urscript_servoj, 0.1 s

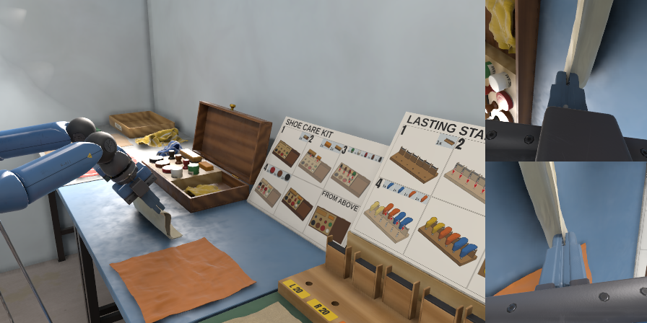R joints -26 -12 110 -16 -67 118, 460 -91 91, 58 0 -82, 82 1 58, 2. L joints -26 -13 111 -16 -67 -62, 459 96 91, 58 0 -82, -82 0 -58, 2. Torso joints 722. Base. Camera 105 -1068 548, 51 80 -31, 84 -54 0
servoj([-0.4614, -0.2082, 1.9253, -0.2859, -1.1707, 2.0638]) # right
rq_move(249) # right
servoj([-0.4455, -0.2187, 1.9347, -0.2747, -1.1635, -1.0880]) # left
rq_move(249) # left
set_torso([0.722])
set_base([0.000, 0.000, 0.0000])

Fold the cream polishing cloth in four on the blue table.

servoj([-0.4904, -0.2529, 1.9088, -0.3238, -1.1000, 2.1208]) # right
rq_move(252) # right
servoj([-0.4712, -0.2628, 1.9196, -0.3054, -1.0969, -1.0381]) # left
set_base([0.000, 0.000, -0.0003])
